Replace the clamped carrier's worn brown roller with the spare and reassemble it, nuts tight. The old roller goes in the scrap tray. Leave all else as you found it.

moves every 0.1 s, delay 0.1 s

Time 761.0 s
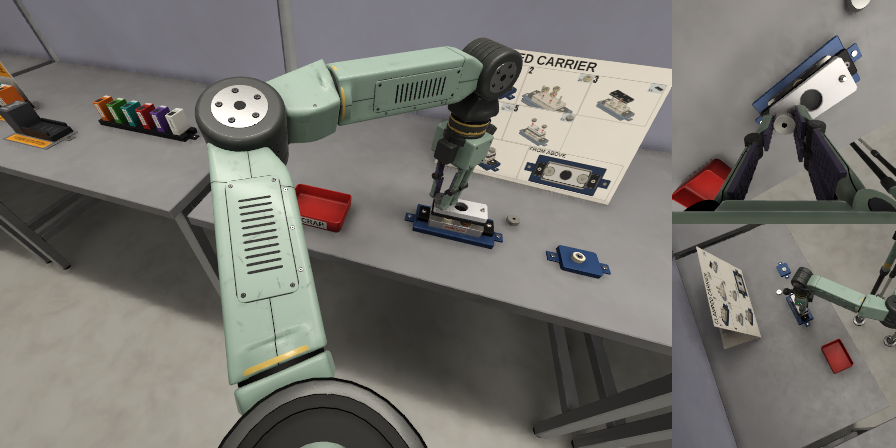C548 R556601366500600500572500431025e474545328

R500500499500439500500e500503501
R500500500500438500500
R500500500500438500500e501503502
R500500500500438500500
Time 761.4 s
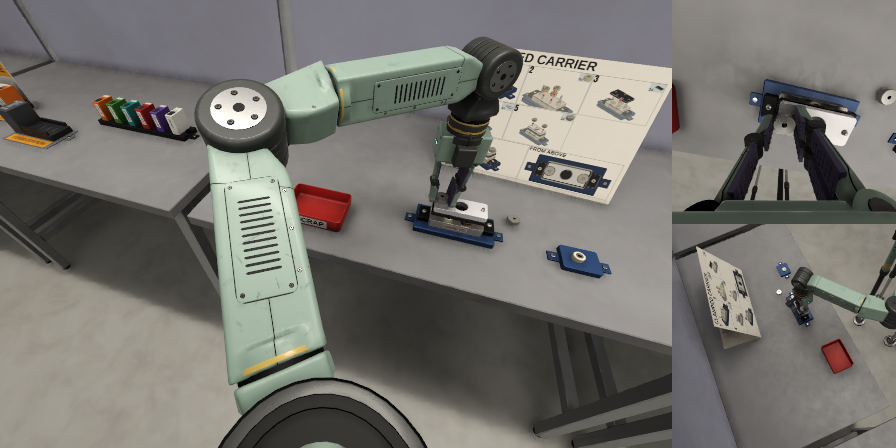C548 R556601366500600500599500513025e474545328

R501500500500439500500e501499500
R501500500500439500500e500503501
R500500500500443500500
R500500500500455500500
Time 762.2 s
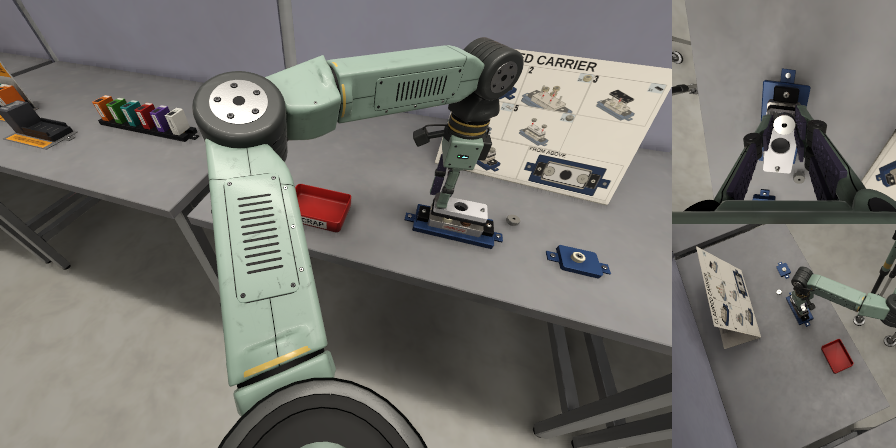C548 R556601365500600500518500598033e474543327

R500500500500504500500
R500500500500519500500
R500500500500536500500
R500500500500547500500
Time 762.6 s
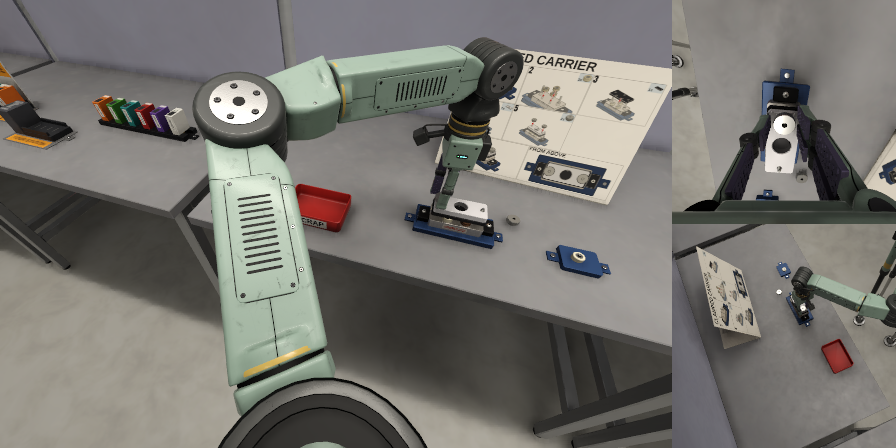C548 R556601365500600500535500594034e474545328

R500500500500554500500e500516506
R500500500500555500500
R501500500500556500500
R500500500500557500500
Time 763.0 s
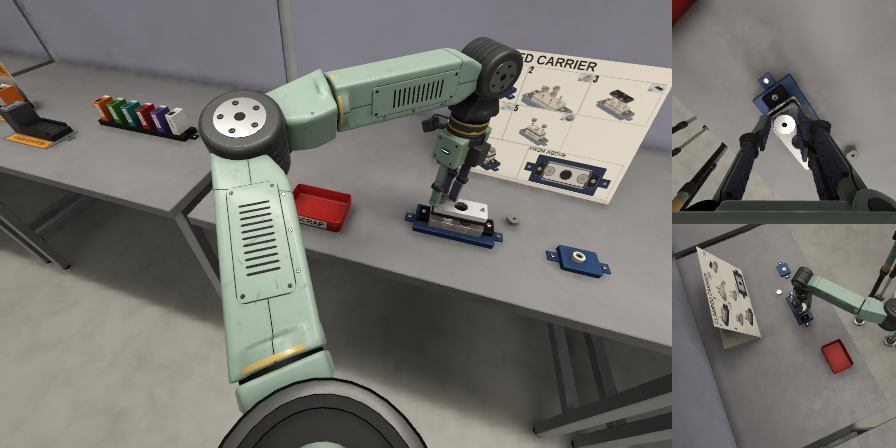C548 R556601365500600500591500542034e474550330

R500500500500557501500
R500501501500556500500
R500500500500556500500
R500500500500556500500
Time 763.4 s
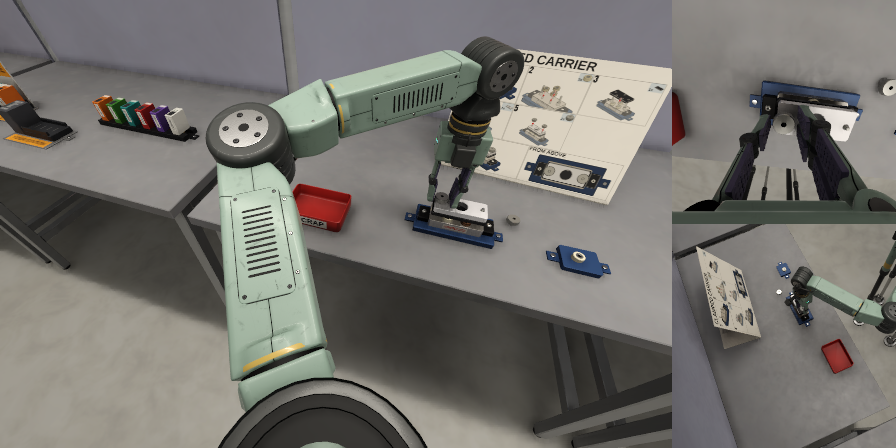C548 R556601366500600500592500462034e474555331

R500500500500556500500
R500500500500556500500e500500500
R500500500500557500500
R500500500500557500500
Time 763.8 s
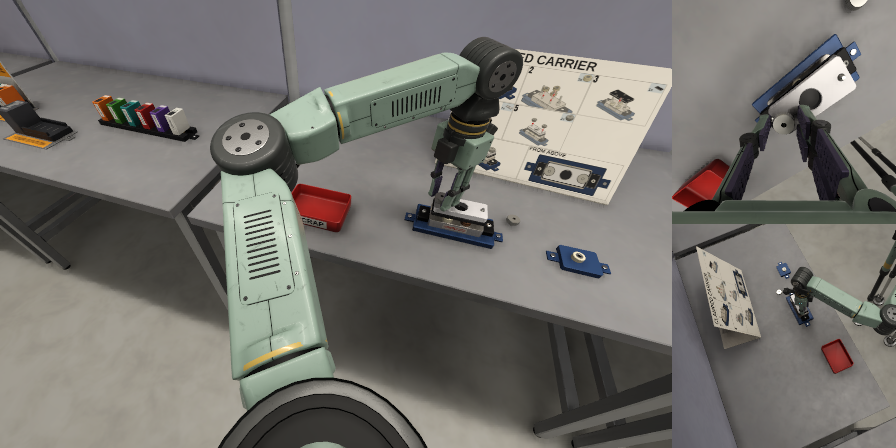C548 R556601365500600500534500406034e474556332

R500501500500556500500
R500500500500557500500e499493498
R500500500500557500500
R500499500500556500500
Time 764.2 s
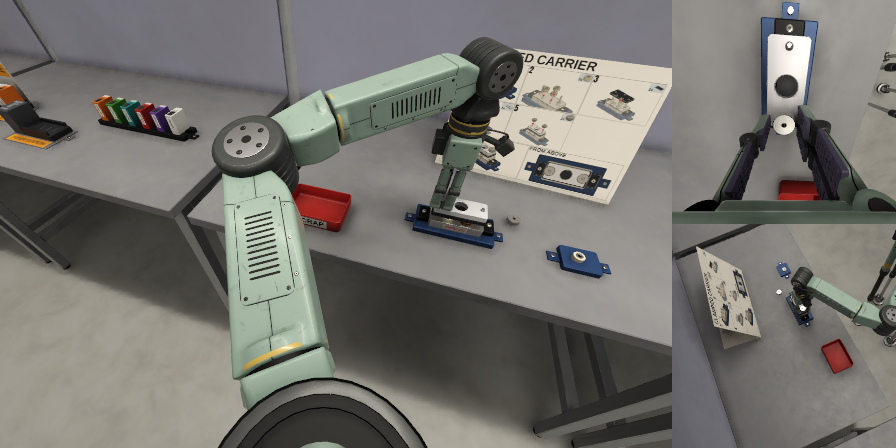C548 R556601365500600500455500411034e474556332

R500501500500556500500
R500500500500556500500e499494498
R500500500500557500500
R500499500500557500500
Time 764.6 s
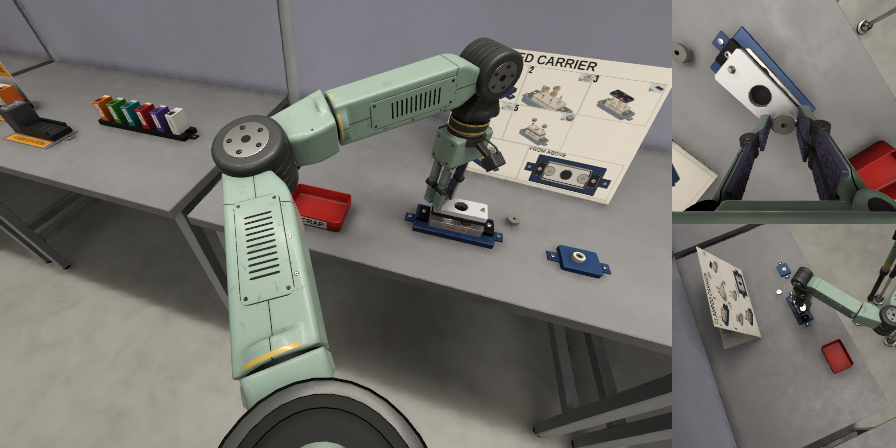C548 R556601365500600500404500472034e474556332

R500501500499557500500
R500500501500556500500
R500499500500552500466
R500500499500538500500
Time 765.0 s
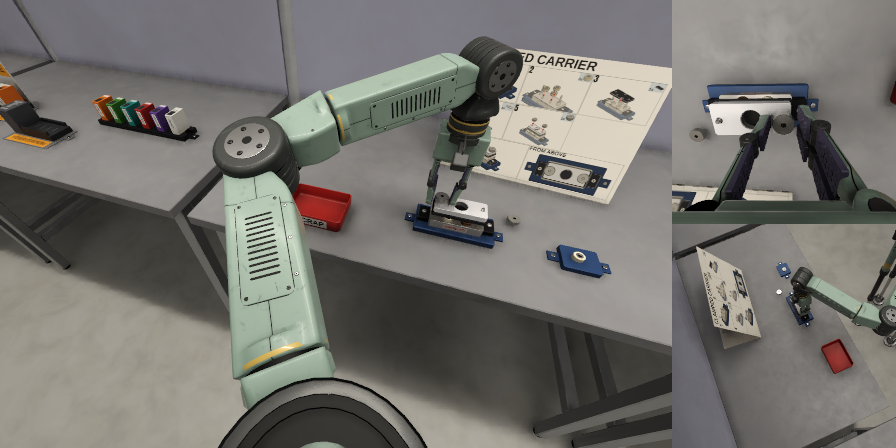C548 R556601366500600500414500552034e474559333

R500501500500519500500
R500500500500507500500
hold
hold
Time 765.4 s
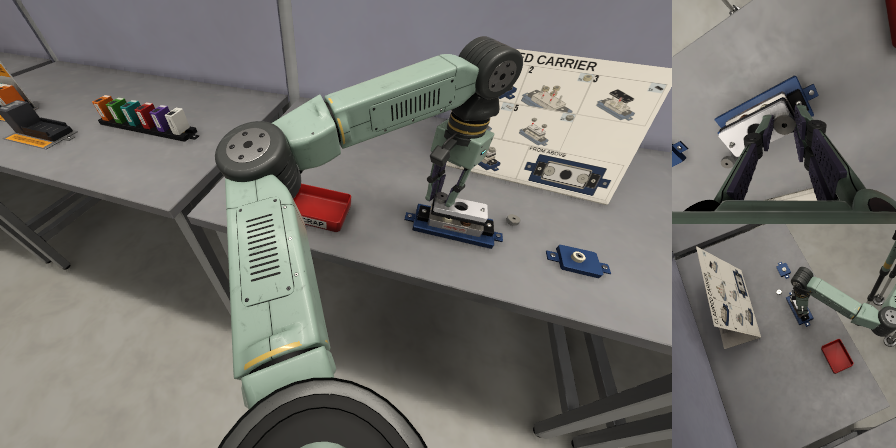C548 R556601365500600500431500572026e475560333

hold
hold
R500500500500485500500e499486497
R500500500500468500500e497476494
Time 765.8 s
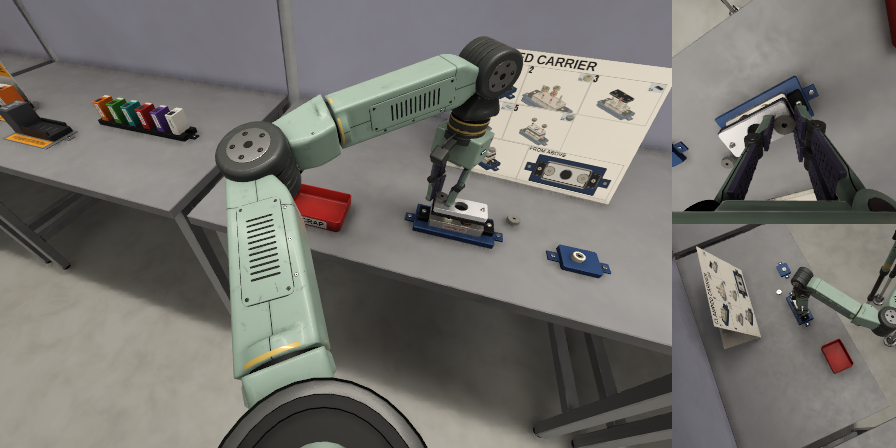C548 R556601365500600500429500571026e474558332

R500500500500453500500
R500500500500444500500
R500500500500439500500
R500500500500439500500
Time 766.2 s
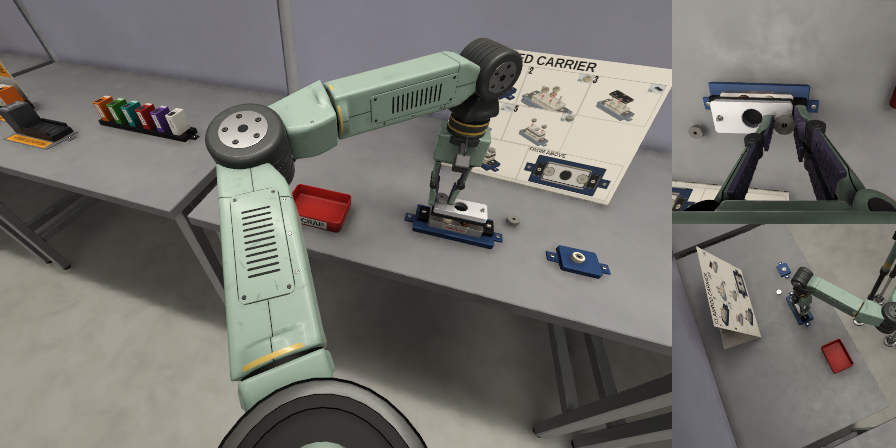C548 R556601365500600500400500507026e474551330

R499500500500440500500e500494498
R499500500500439500500
R499500500500438500500
R500500500500438500500
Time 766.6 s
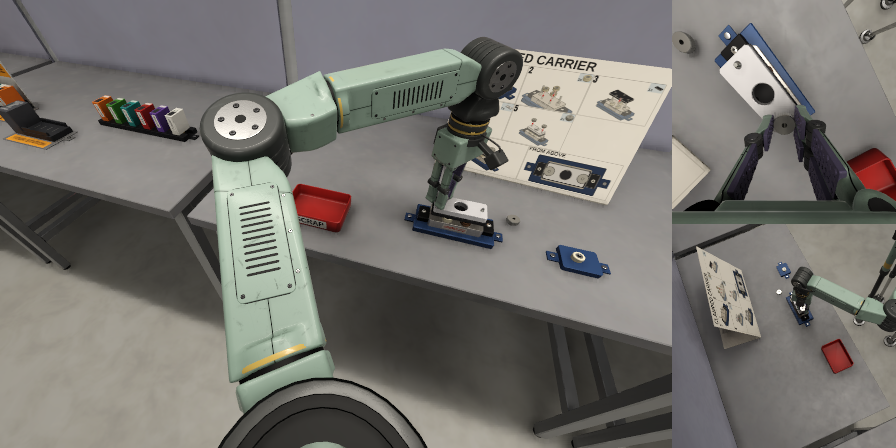C548 R556601366500600500432501427026e474547329

R500500500500440500500
R500500500500440500500e501496499
R499500499500438500500e501506503
R500500499500438500500
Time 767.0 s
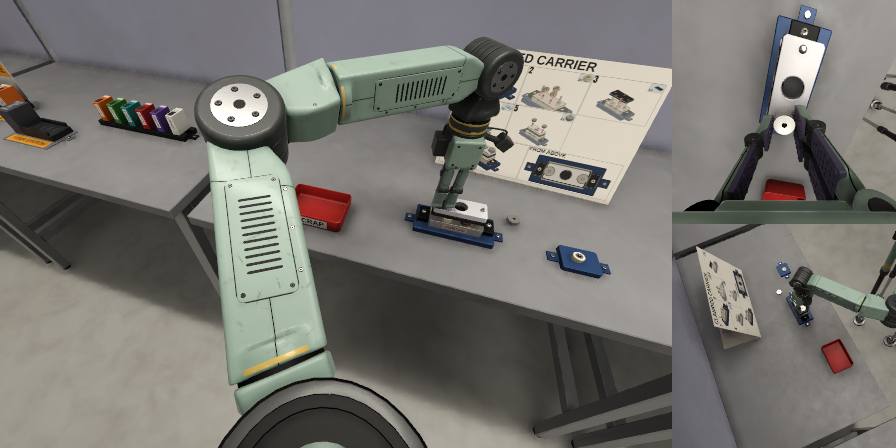C548 R556601366500600501513501401026e474546328

R500500499499439500500e500503501
R500500499500440500500e500502501
R500500499500440500500
R500500499500438500500e500501500
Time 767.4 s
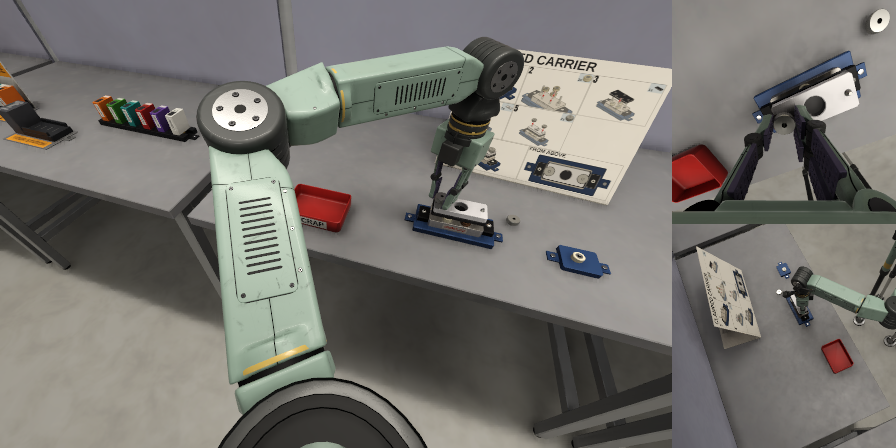C548 R556601366500600500586500449026e474545328

R500500499500440500500
R500500499500440500500e500502501
R500500500500440500500e499503501
R500500500500438499500
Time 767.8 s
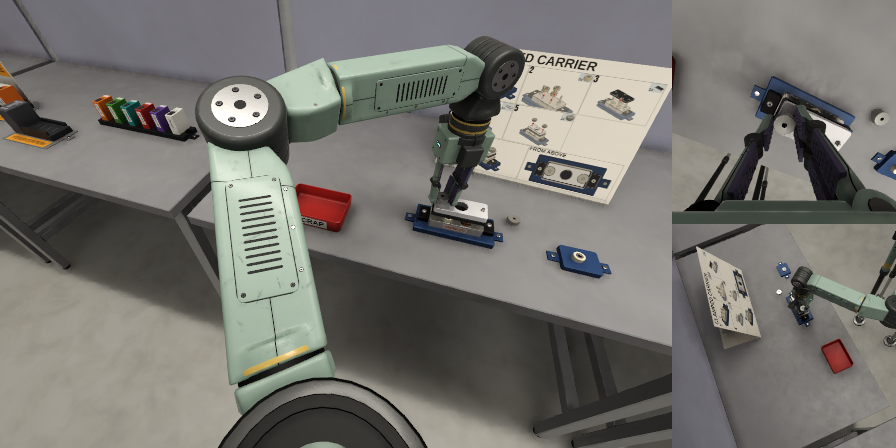C548 R556601366499600500594500534026e474546328

R500500500500438499500e500502501
R501500500500442500500
R501500500500455500500e500499499
R500500500500470500510
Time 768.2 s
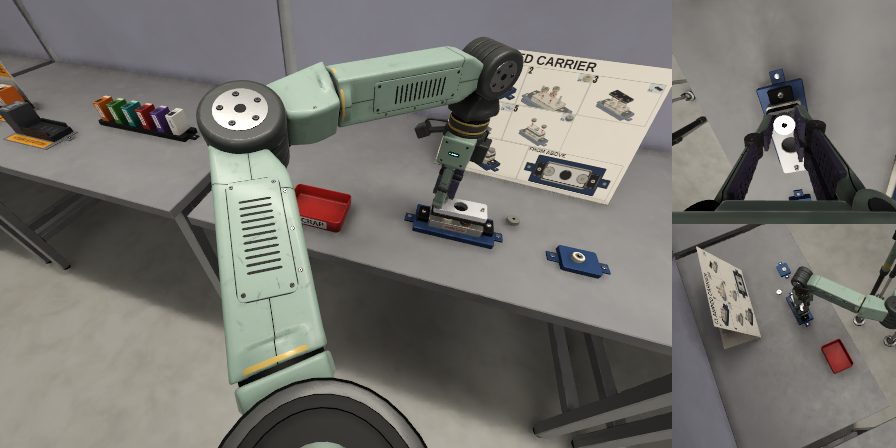C548 R556601365500600500537500593026e474545328

R500500500500485500508
hold
hold
R500500500500503500500
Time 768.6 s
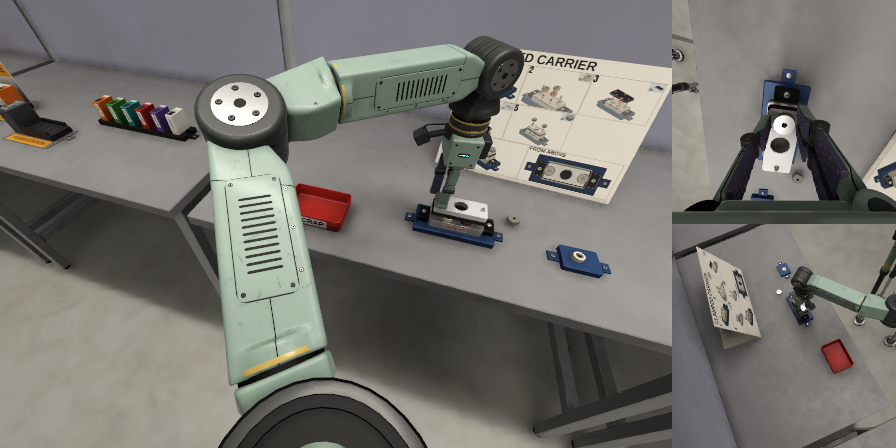C548 R556600365500600500518500598034e474544328

R500500500500519500500
R500500500500536500500
R500500500500548500500
R500500500500553500500
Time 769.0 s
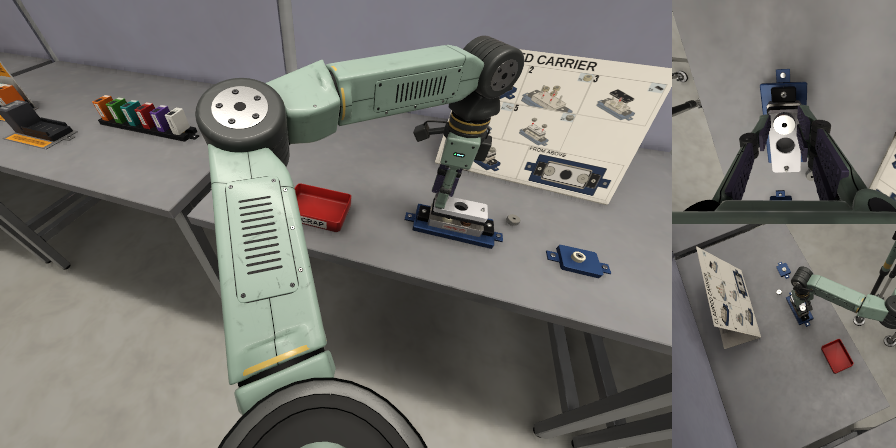C548 R556600365500600500551500586034e474547329

R500500500500556500500
R500501500500557500500
R500501500500556500500
R500500500500556500500
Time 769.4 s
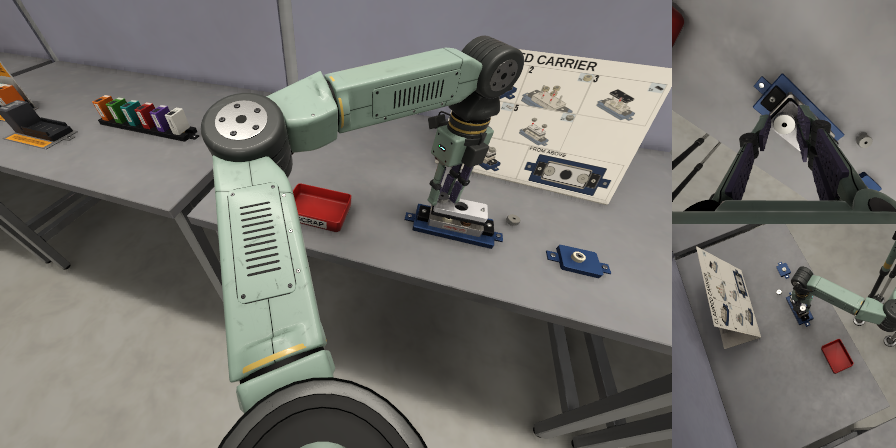C548 R556601365500600500597500522034e474551330

R500500500500556500500
R500500500500555500500e501513504
R500500500500556500500
R500500500500556500500e501502501
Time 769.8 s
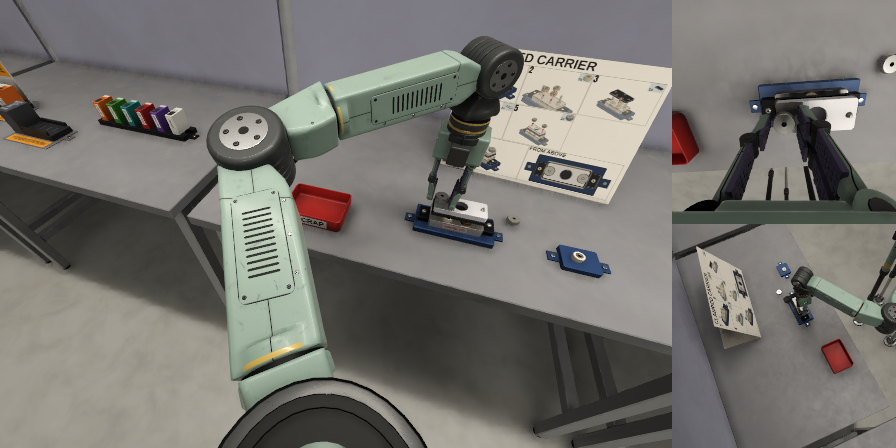C548 R556601365500600500583500444034e474557332

R500500500500556500500e501494499
R500500501500555500500
R500500500500557500500
R500500500500556500500e500500500
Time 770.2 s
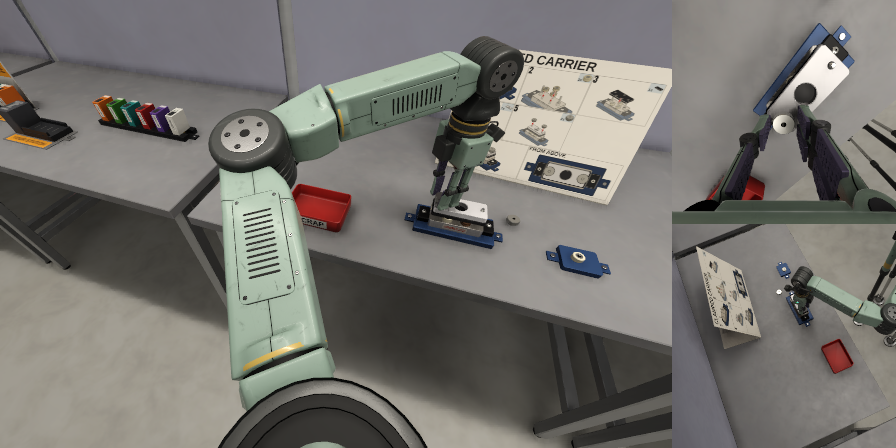C548 R556601366500600500514500401034e474557332

R500500500500555500500e499494498
R500500500500557500500
R500500500500557500500
R500500500500555500500e499505501
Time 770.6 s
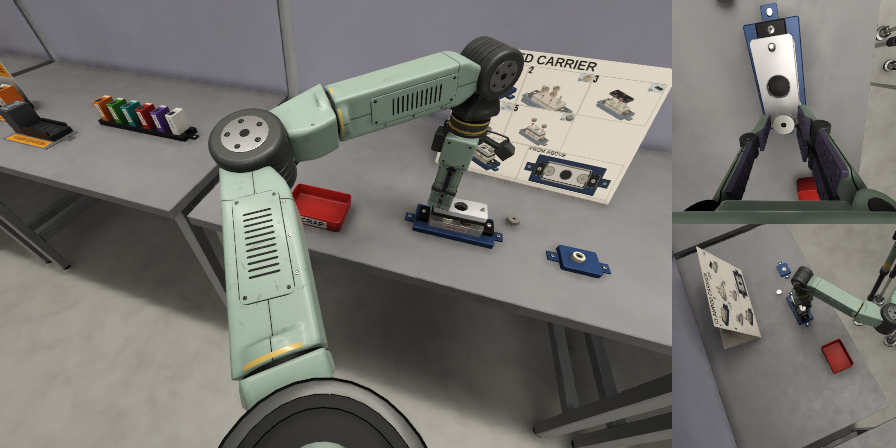C548 R556601365500600500437500422034e474557332

R500500500500556500500e500495499
R500500500500556500500
R500500500500557500500
R500501500500557500500e501503501
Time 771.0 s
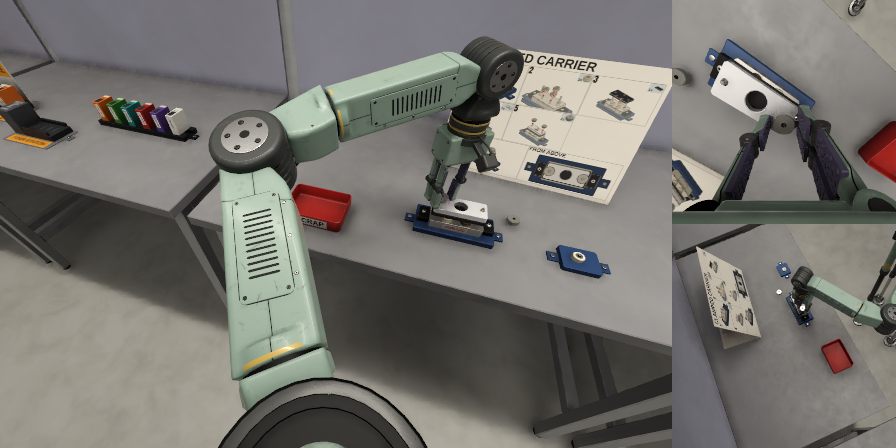C548 R556601366500600500400500493034e474557332

R500500500500556500500e499493498
R500499500500552500466
R500499500500537500500
R500501500500520500500
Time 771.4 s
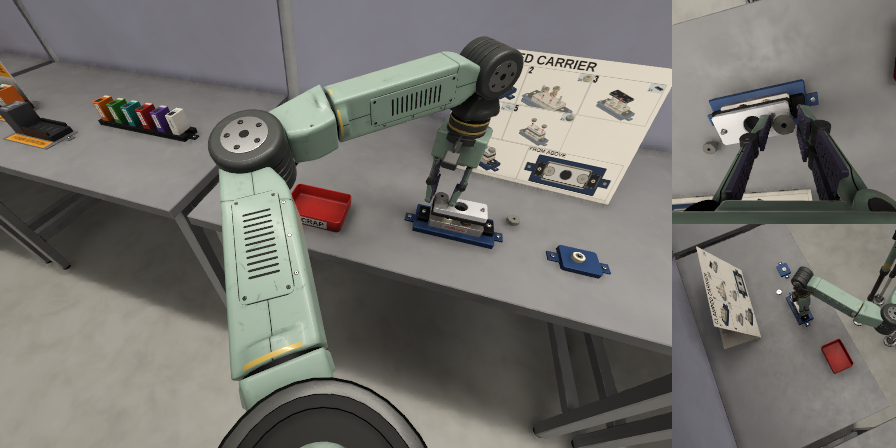C548 R556601366500600500424500565031e474557332

R500500500500507500500
hold
hold
hold
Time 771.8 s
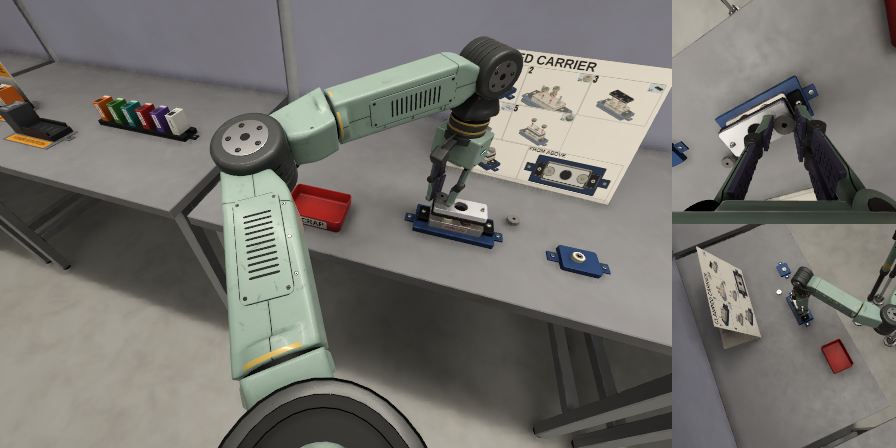C548 R556601365500600500431500572026e474557332

hold
R500500501500485500500
R500500501500468500500
R500500500500454500500
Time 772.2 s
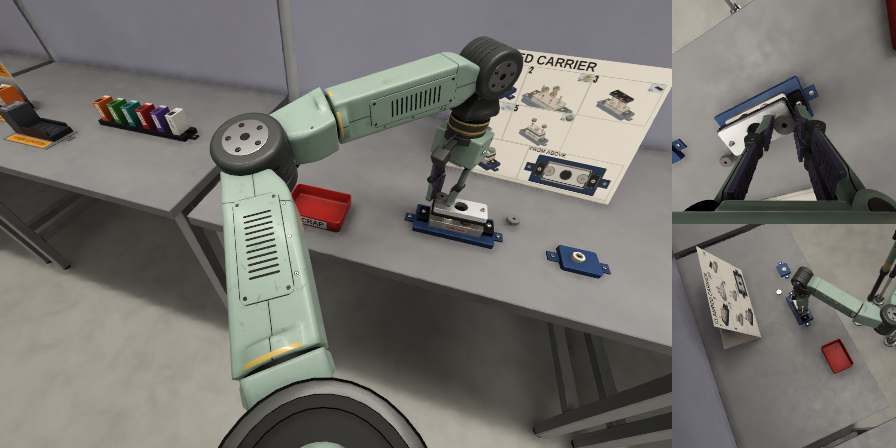C548 R556601365500600500421500562026e474556332

R500500500500444500500
R500500500500440500500
R500500500500440500500
R499500500500438500500e500484495
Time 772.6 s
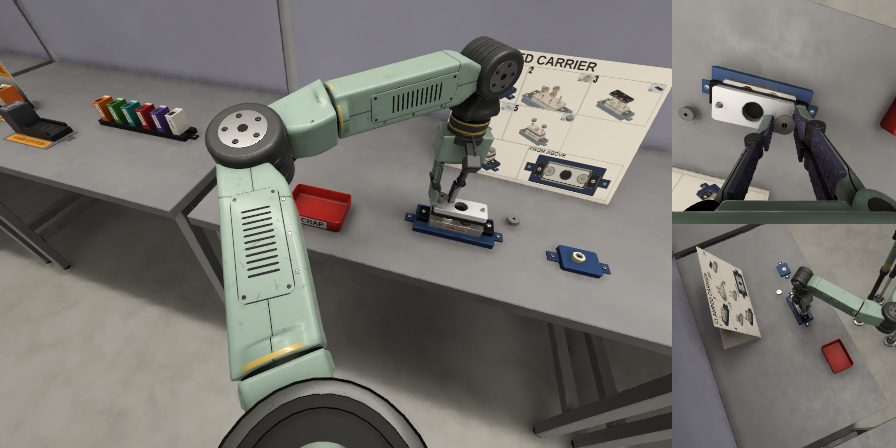C548 R556601365500600500401500486026e474551330

R499500500500439500500
R499500500500438500500
R499500500500439500500
R499500500500439500500e500499500
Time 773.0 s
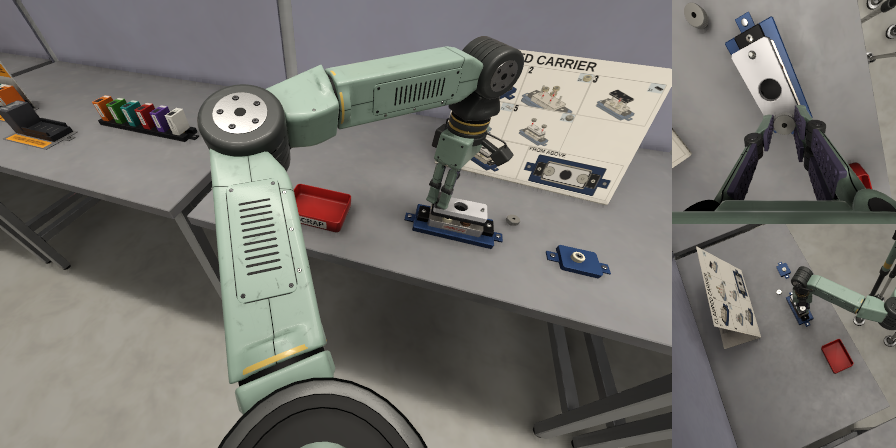C548 R556601366500600500450500414026e474545328

R499500500500440500500
R500500499500440500500e500502501
R500500499500439500500e499502500
R500500499500440500500
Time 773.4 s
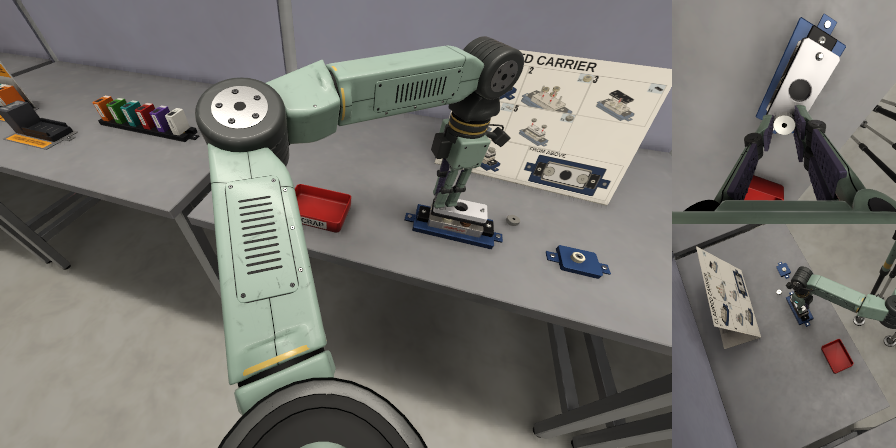C548 R556601366500600500535500406026e474546328

R500500499500439500500e500501500
R500500499500438500500
R500500499500440500500e500502501
R500500499500440500500e499503501
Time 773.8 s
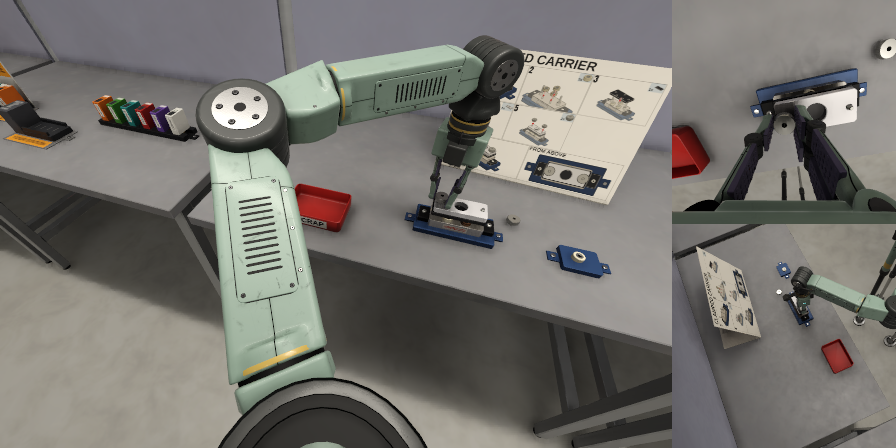C548 R556600366500600500595500468026e474545328

R500500499500438500500
R500500499500438500500e500502501
R500500500500439500500
R501500500500439500500e501502501
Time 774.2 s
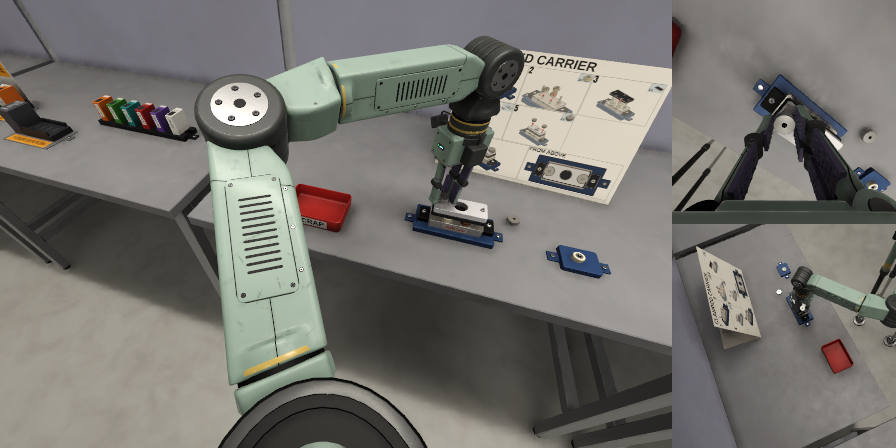C548 R556601366500600500584500554026e474545328

R501500500500441500500e500504501
R501500500500455499500
R500500500500471500510
R500500500500486500508
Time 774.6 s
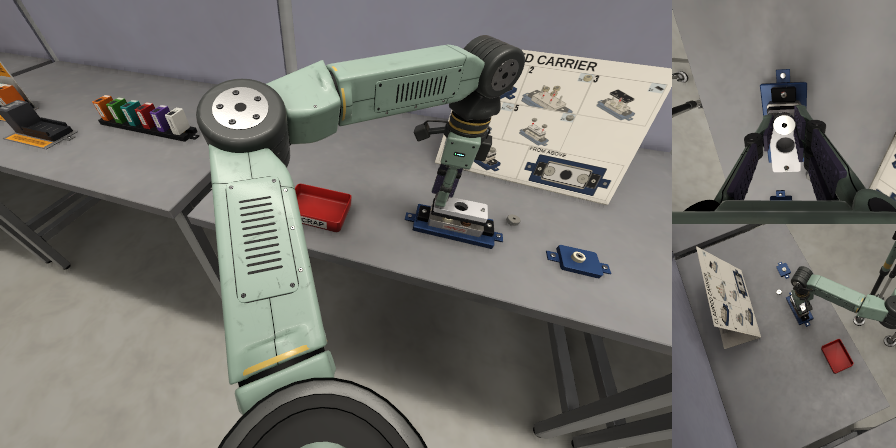C548 R556600365500600500525500597026e474544328

hold
hold
R500500500500503500500
R500500500500518500500
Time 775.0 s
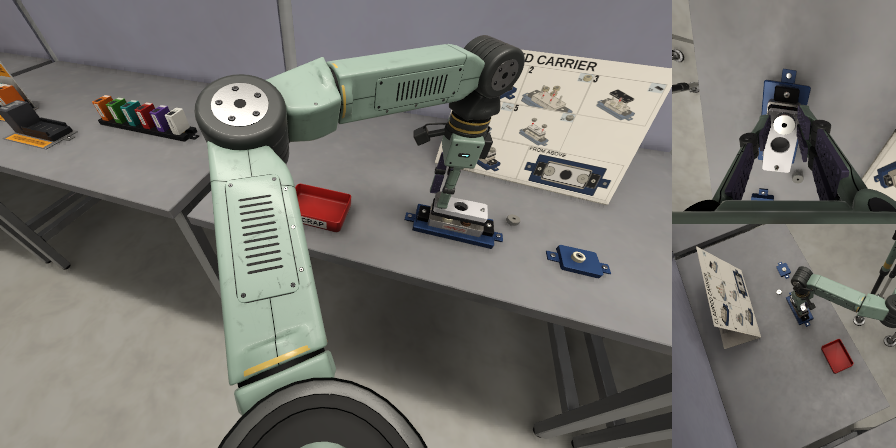C548 R556600365500600500518500598034e474544328

R500500500500536500500
R500500500500548500500
R501501500500554500500
R500501500500556500500
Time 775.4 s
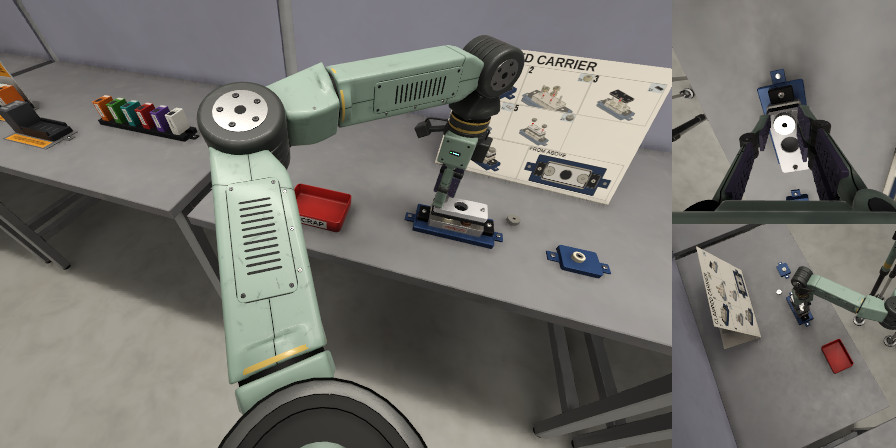C548 R556600365500600500566500575034e474548329

R500500500500557500500e499516505
R500500500500557500500
R500500500500557500500
R500500500500556500500
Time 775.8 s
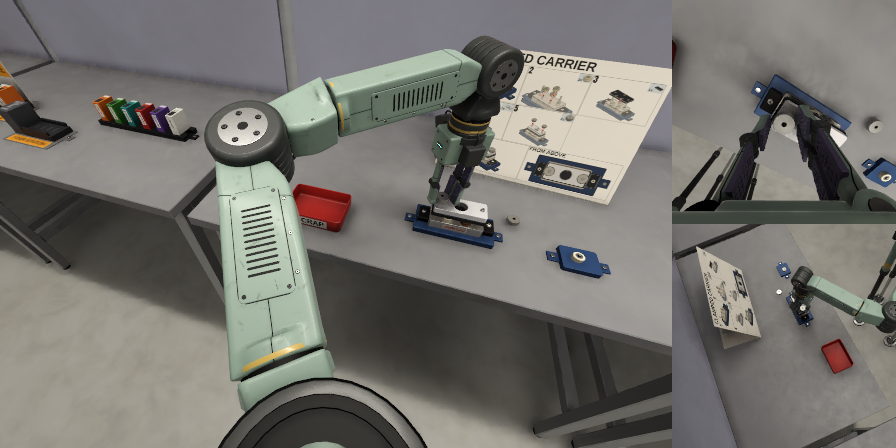C548 R556601365500600500600500502034e474554331

R500500500500556500500
R500500500500556500500
R500500500500556500500e499498499
R500500500500557500500
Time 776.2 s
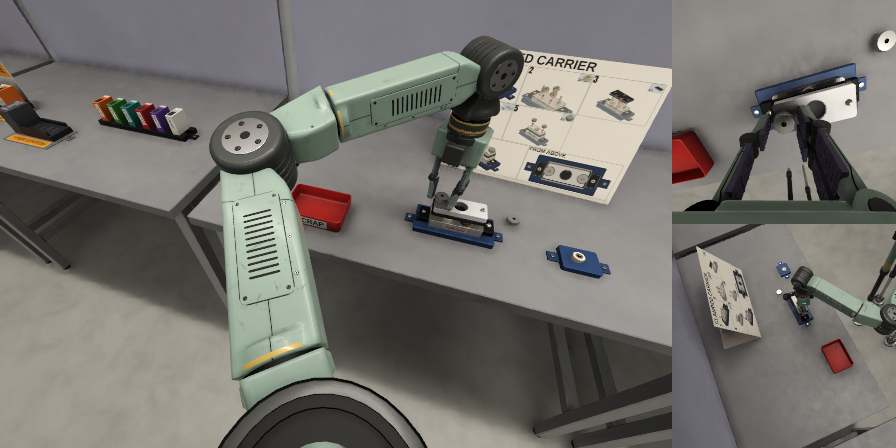C548 R556601365500600500570500428034e474556332

R500500500500556500500
R500501500500556500500
R500500501500556500500e499494498
R500499500500557500500
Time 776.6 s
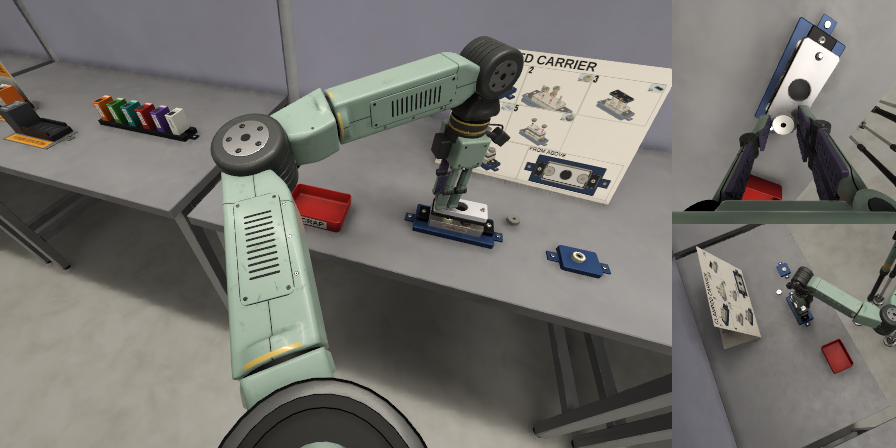C548 R556601365500600500494500400034e474556332

R500499500500556500500
R500501500500557500500
R500501501500557500500e500495499
R500500500500556500500e499492498
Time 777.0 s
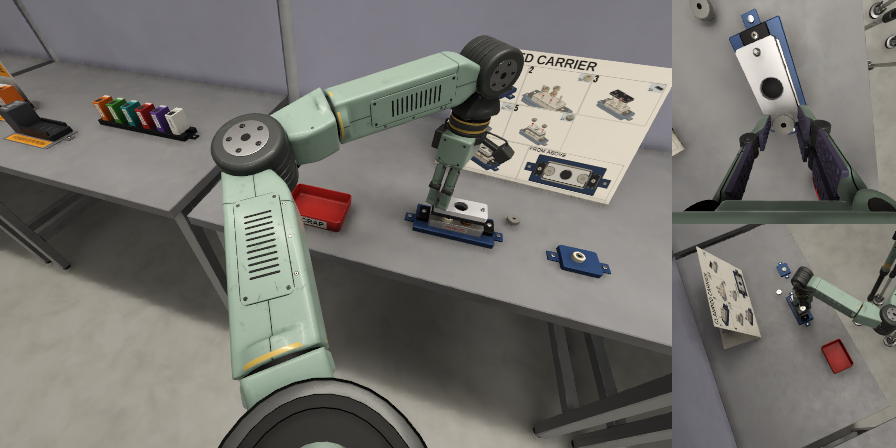C548 R556600365500600500423500436034e474556332

R500499500500557500500
R500500500500557500500
R500501500500555500500e500496499
R500500499500556500500
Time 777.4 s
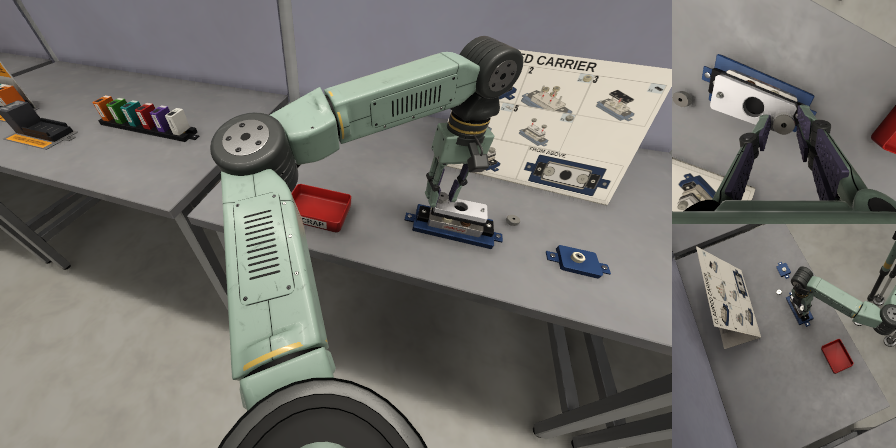C548 R556601366500600500401500513034e474556332

R500499500500553500466e500500500
R500500500500537500500
R500500501500519500500
R500500500500507500500
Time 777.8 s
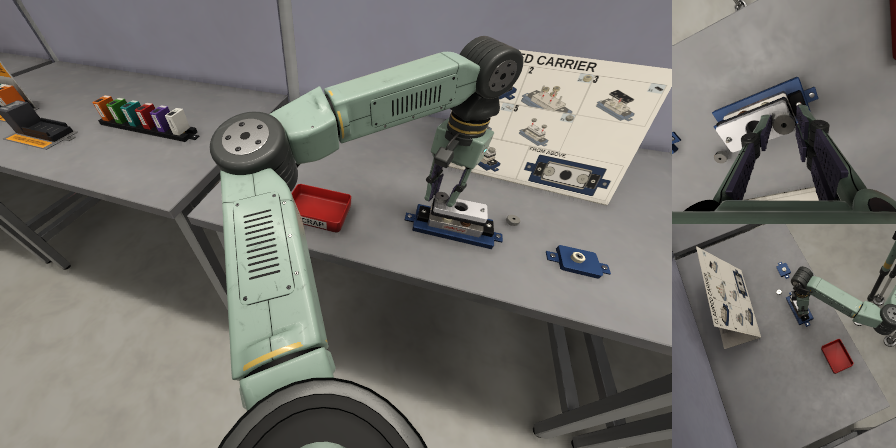C548 R556601365500600500429500570027e474557332

hold
hold
hold
hold
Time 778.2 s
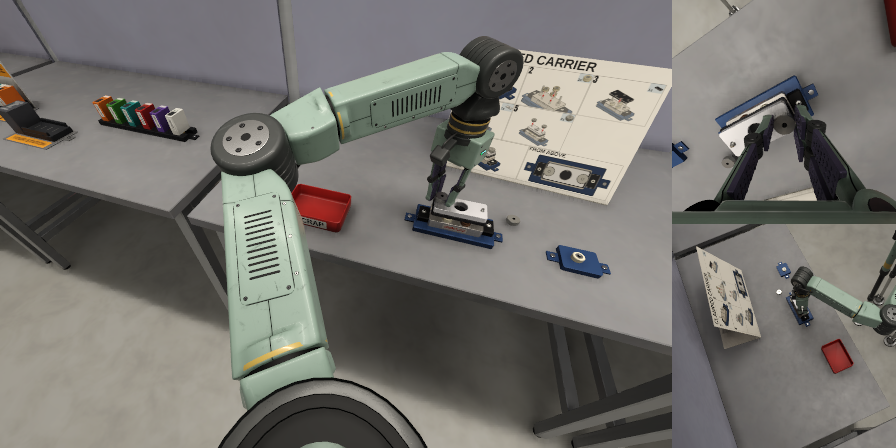C548 R556601365500600500431500573026e474557332

R500500500500484500500
R500500500500467500500
R500500500500453500500
R500500500500445500500
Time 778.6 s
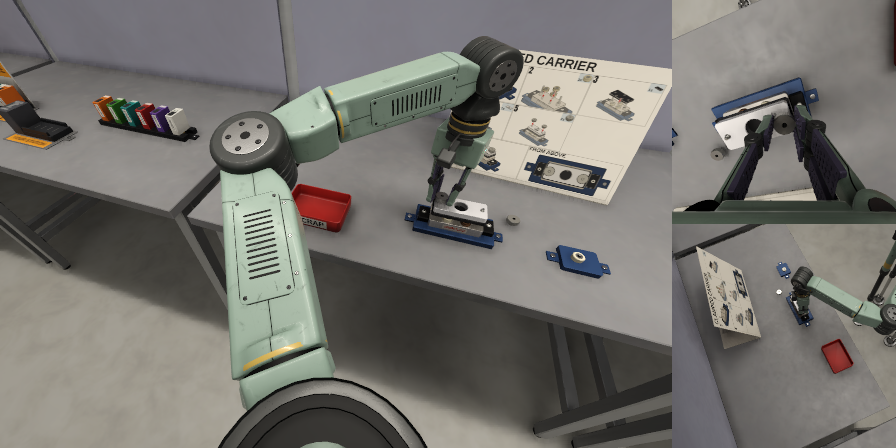C548 R556601365500600500412500548026e474555331

R500500500500440500500
R499500500500440500500
R499500500500440500500
R499500500500439500500
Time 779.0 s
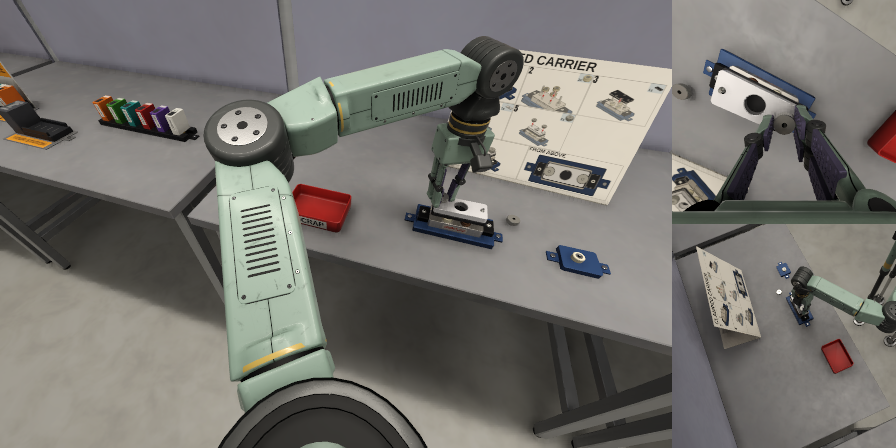C548 R556601366500600500407500463025e474550330

R500500500500440500500
R500500500500439500500
R500500500500438500500e501493498
R500500499500440500500e500498499
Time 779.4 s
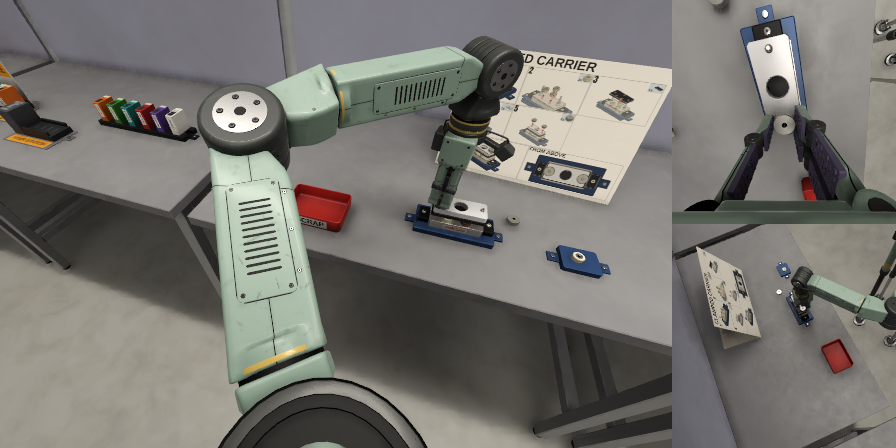C548 R556601366500600500470500405025e474545328

R500500499500439500500
R500500499500440500500e500501500
R500500499500440500500
R500500499500439500500e501506503
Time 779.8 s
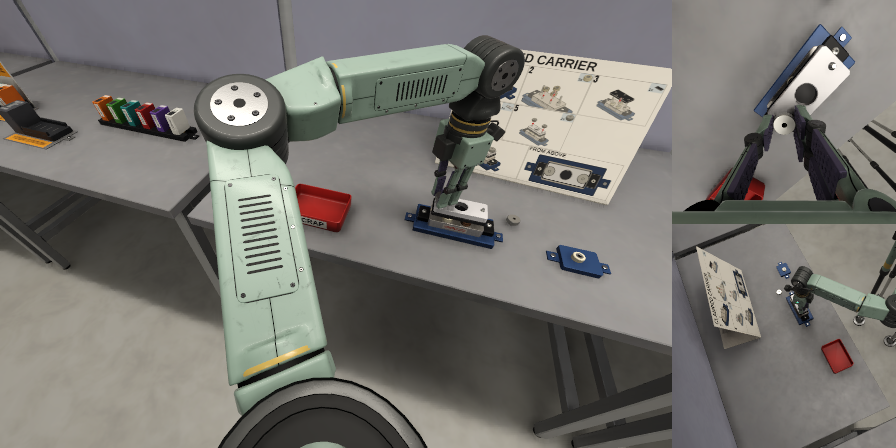C548 R556600366500600500555500416025e474544328

R500500499500439500500
R500500499500439500500e500499500
R500500500500439500500e500503501
R500500500500439500500
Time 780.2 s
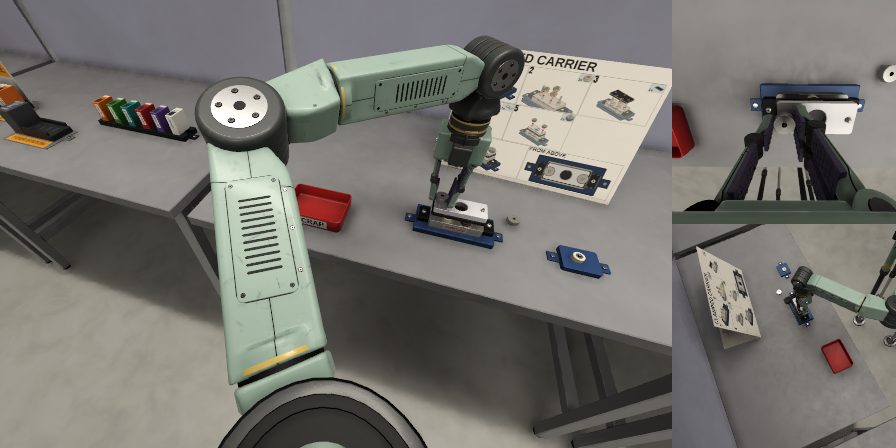C548 R556601366500600500600500490025e474545328

R500500500500439500500e501502501
R500500500500438500500e500502501
R500500500500439500500
R500500500500441500500e500500500
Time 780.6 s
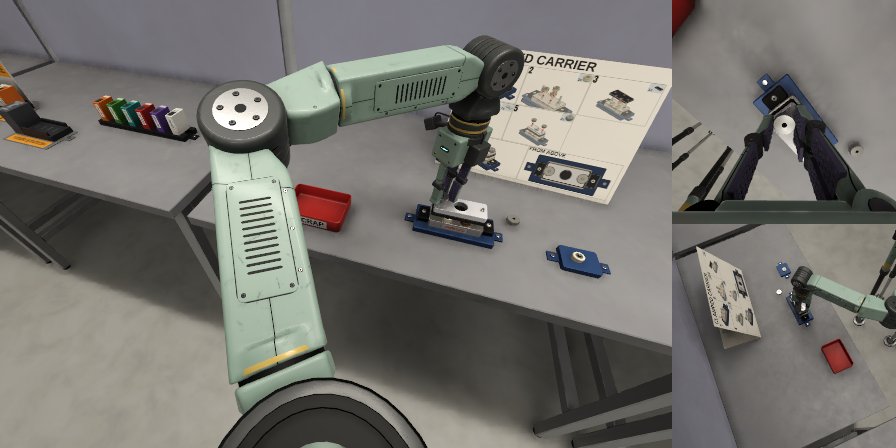C548 R556600365500600500570500572025e474544328

R500500500500455500500e499506502
R500500500500471500510
R500500500500486500508
hold
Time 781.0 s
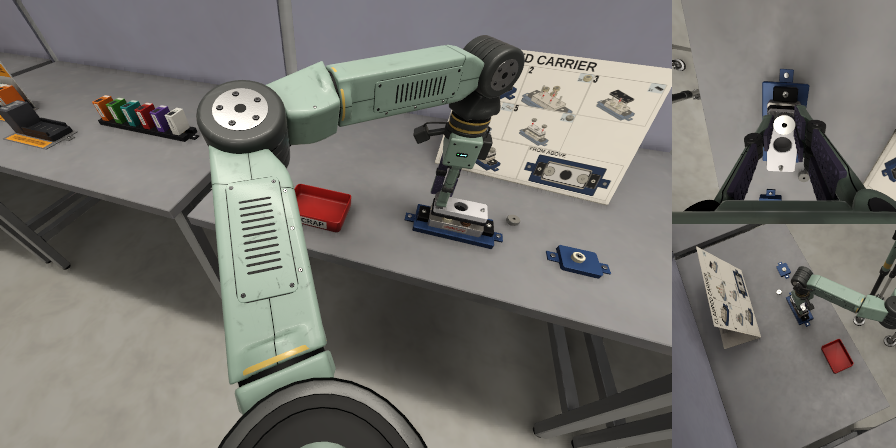C548 R556600365500600500520500598029e474545328

hold
R500500500500503500500
R500500500500518500500
R500500500500536500500
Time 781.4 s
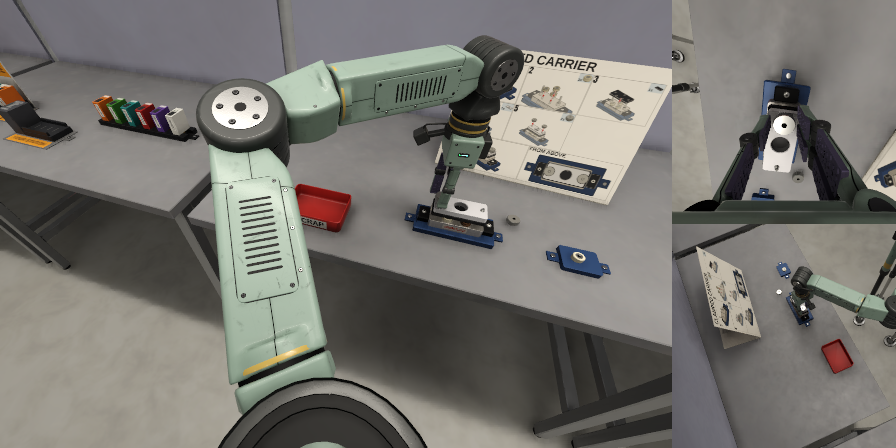C548 R556600366500600500522500598034e474546328

R500500500500549500500
R500500500500554500500
R501500500500556500500
R500500500500557500500
